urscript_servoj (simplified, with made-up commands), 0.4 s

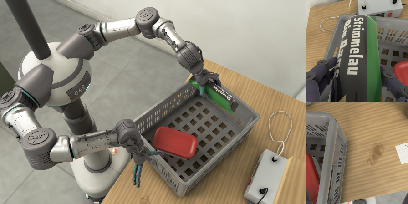R joints 112 22 71 77 -93 -71 153, 477 -107 221, 47 -6 -88, -13 -99 0, 83, tips 0 -64 87, 8 63 88, -8 63 88. L joints 113 35 75 68 -99 -67 115, 522 229 273, 61 12 -78, -11 -97 -23, 43, tips 0 29 96, 8 -26 97, -8 -25 97. Torso joints 421. Camera 613 -323 1016, -28 46 -84, 85 53 1
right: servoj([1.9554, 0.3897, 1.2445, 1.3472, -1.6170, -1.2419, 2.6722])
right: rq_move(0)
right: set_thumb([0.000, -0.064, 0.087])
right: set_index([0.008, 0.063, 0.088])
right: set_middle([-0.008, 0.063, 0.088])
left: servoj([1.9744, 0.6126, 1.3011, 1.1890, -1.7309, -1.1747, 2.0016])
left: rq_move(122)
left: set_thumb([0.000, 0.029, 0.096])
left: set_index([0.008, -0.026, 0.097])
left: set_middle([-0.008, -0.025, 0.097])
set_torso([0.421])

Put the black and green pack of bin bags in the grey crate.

right: set_middle([-0.008, 0.064, 0.087])
left: servoj([1.9552, 0.6068, 1.2883, 1.1931, -1.7367, -1.1605, 2.0175])
left: rq_move(168)
left: set_thumb([0.000, 0.002, 0.088])
left: set_index([0.008, -0.005, 0.092])
left: set_middle([-0.008, -0.005, 0.092])
